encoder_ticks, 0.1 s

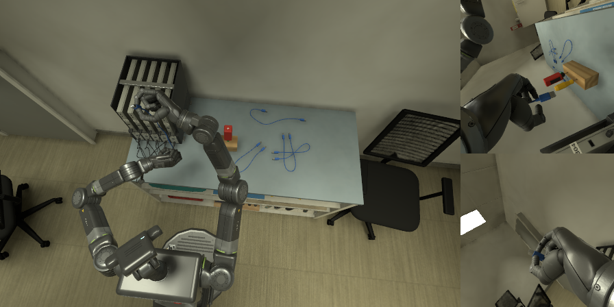R joints 116 4 -29 56 100 -49 56, 509 81 717, -34 94 6, 88 30 35, 1, tips 20 35 106, 19 57 108, 6 45 63, -10 43 56, -22 42 51. L joints 78 43 -49 118 67 -51 -59, 553 58 282, 92 -21 -35, 23 97 3, 7, tips 17 -30 106, 18 -60 108, 7 -44 74, -10 -40 66, -21 -39 60. Torso joints 194. Base. Camera 153 -239 1354, 35 3 -93, 10 -99 1
3362,2091,1716,2680,3187,1490,2688,1,20,35,106,19,57,108,6,45,63,-10,43,56,-22,42,51,2940,2534,1494,3391,2806,1469,1380,7,17,-30,106,18,-60,108,7,-44,74,-10,-40,66,-21,-39,60,194,0,0,2048

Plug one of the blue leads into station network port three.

3362,2091,1716,2680,3187,1490,2688,0,20,40,103,19,53,106,6,45,62,-11,42,56,-21,41,51,2940,2534,1494,3391,2806,1469,1380,1,17,-34,106,18,-55,108,7,-44,74,-10,-40,66,-21,-39,60,194,0,0,2048
